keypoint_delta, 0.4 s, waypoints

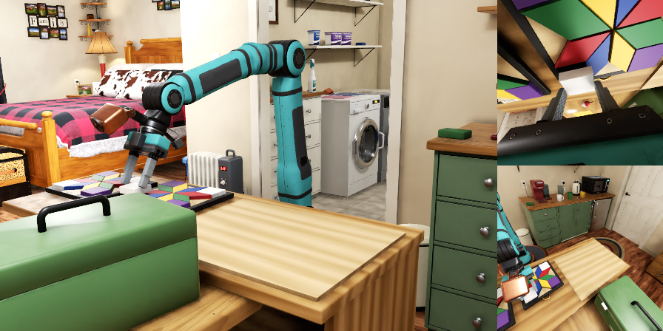R -287 301 1197, -30 86 -41, 80 0 -59, 53. Camera 1250, 0 22 98, 100 2 0

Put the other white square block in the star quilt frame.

R496504504508500496492500507
